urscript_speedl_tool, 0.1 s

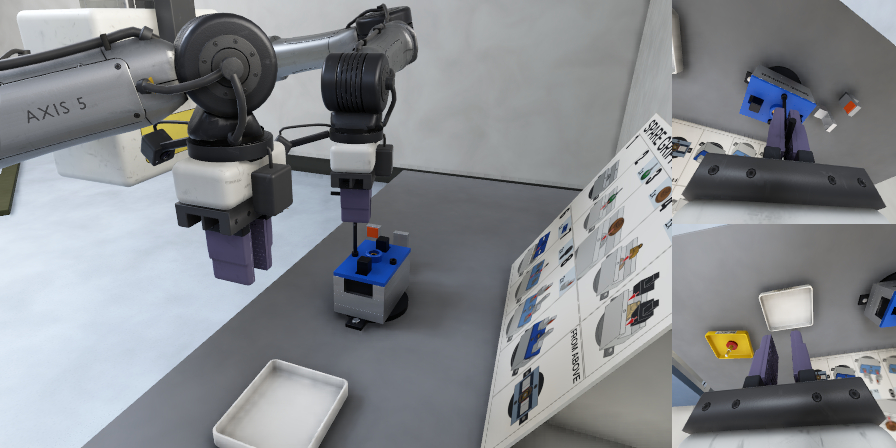R -89 205 386, 0 100 0, 39 0 92, 19. L 24 249 611, 0 100 0, 18 0 98, 5. Base. Camera 390, -1 40 92, 100 2 0

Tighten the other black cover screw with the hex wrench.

speedl(in_tool([0.000, 0.000, 0.000, 0.00, 0.00, 0.00]), a=5) # right
rq_move(202) # right
speedl(in_tool([0.000, 0.000, 0.000, 0.00, 0.00, 1.22]), a=5) # left
rq_move(255) # left
set_base([0.000, 0.000, 0.00])
